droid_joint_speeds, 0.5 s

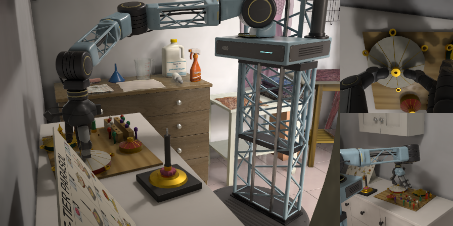R joints 40 91 75 81 -89 75 146, 834 -32 854, 0 1 -100, -26 -97 -1, 33, tips 0 -29 157, 30 119 162, 0 27 160, -30 124 157. Torso joints 630. Base. Camera 1204 898 1283, -58 -76 -30, -79 61 -2

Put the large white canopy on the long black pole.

[0.00, 0.00, 0.00, 0.00, 0.00, 0.00, 0.00, 0.89, 0.000, 0.009, 0.000, 0.000, 0.000, 0.000, 0.000, -0.016, 0.000, 0.000, 0.000, 0.000, 0.000, 0.000, 0.000, 0.000]
